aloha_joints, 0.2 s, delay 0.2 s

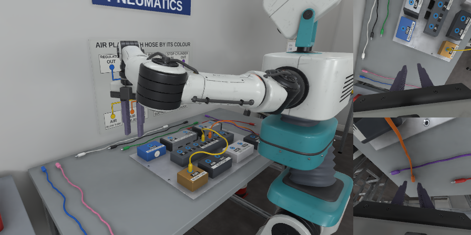R joints 97 43 -121 132 -87 101 -152, 227 -305 36, -30 -54 -78, 88 -48 0, 36. L joints 118 74 -107 101 -81 98 -36, 418 421 171, 1 0 -100, -89 -46 0, 36. Torso joints 373. Base. Camera -167 799 462, 67 -66 -33, -70 -71 1
[2.059, 1.299, -1.872, 1.765, -1.414, 1.709, -0.634, 0.28, 1.685, 0.751, -2.107, 2.304, -1.510, 1.771, -2.660, 0.28, 0.373, 0.000, 0.000, 0.000]

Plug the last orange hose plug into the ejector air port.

[2.059, 1.299, -1.872, 1.765, -1.414, 1.708, -0.634, 0.28, 1.630, 0.731, -2.134, 2.276, -1.574, 1.739, -2.657, 0.28, 0.373, 0.000, 0.000, 0.000]
